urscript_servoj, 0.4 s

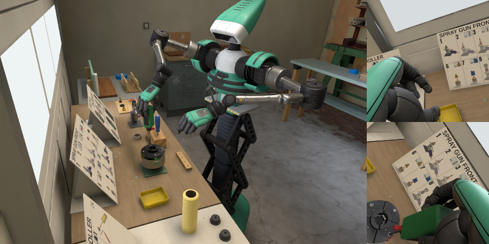R joints 115 30 -117 105 -111 57 -108, 509 -38 300, 2 -5 -100, 98 20 1, 36, tips 7 20 124, 22 68 124, 5 73 125, -13 75 121, -28 67 109. L joints 85 81 -90 121 59 -31 57, 504 225 321, 26 -38 -89, -95 5 -31, 13, tips 15 -27 124, 15 -67 126, 7 -43 74, -10 -41 66, -22 -39 60. Torso joints 414. Base. Camera 1075 958 832, -55 -71 -45, -80 60 3
servoj([2.0105, 0.5189, -2.0453, 1.8328, -1.9305, 0.9944, -1.8809]) # right
rq_move(159) # right
set_thumb([0.007, 0.020, 0.124]) # right
set_index([0.022, 0.068, 0.124]) # right
set_middle([0.005, 0.073, 0.125]) # right
set_ring([-0.013, 0.075, 0.121]) # right
set_little([-0.028, 0.067, 0.109]) # right
servoj([1.4814, 1.4153, -1.5711, 2.1060, 1.0288, -0.5475, 0.9946]) # left
rq_move(221) # left
set_thumb([0.015, -0.027, 0.124]) # left
set_index([0.015, -0.067, 0.126]) # left
set_middle([0.007, -0.043, 0.074]) # left
set_ring([-0.010, -0.041, 0.066]) # left
set_little([-0.022, -0.039, 0.060]) # left
set_torso([0.414])
set_base([0.000, 0.000, 0.0000])

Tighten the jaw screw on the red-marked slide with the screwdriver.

servoj([2.0010, 0.5135, -2.0509, 1.8252, -1.9327, 0.9985, -1.8672]) # right
rq_move(199) # right
set_thumb([0.029, 0.061, 0.109]) # right
set_index([0.020, 0.053, 0.121]) # right
set_middle([0.004, 0.061, 0.122]) # right
set_ring([-0.013, 0.069, 0.120]) # right
servoj([1.4814, 1.4114, -1.5713, 2.1014, 1.0308, -0.5477, 0.9928]) # left
set_thumb([0.015, -0.028, 0.124]) # left
set_index([0.015, -0.067, 0.125]) # left
set_middle([0.006, -0.043, 0.074]) # left
set_ring([-0.010, -0.041, 0.065]) # left
set_little([-0.021, -0.039, 0.060]) # left
